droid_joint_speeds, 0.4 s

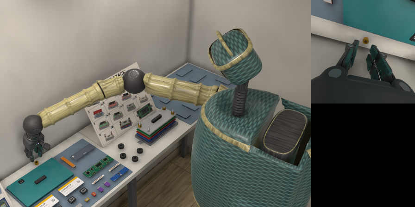R joints 96 -12 69 52 91 72 -105, 895 300 58, 29 -6 -95, 17 99 -1, 33. Torso joints 644. Base. Camera -268 1083 1306, 43 -68 -59, -85 -53 1

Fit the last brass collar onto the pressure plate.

[-0.02, 0.00, -0.01, -0.02, -0.01, -0.02, -0.03, 0.71, 0.000, 0.000, 0.000, 0.000]
